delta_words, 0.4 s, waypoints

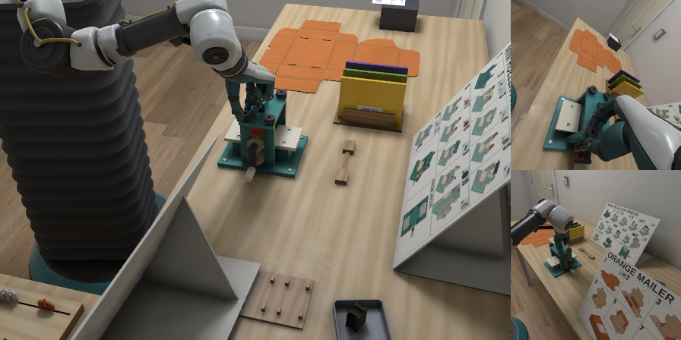R -27 582 949, 0 100 -2, 58 1 82, 20, tips 15 30 125, 23 65 125, 6 64 126, -10 40 66, -21 39 59. Base. Camera 720, -1 61 79, 100 1 0

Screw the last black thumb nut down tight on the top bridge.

R right 1 down 2 away 2 tipaway 1 ccw 32 close 18t500508498i500496500m500494498r500500500l500500500 B500501500
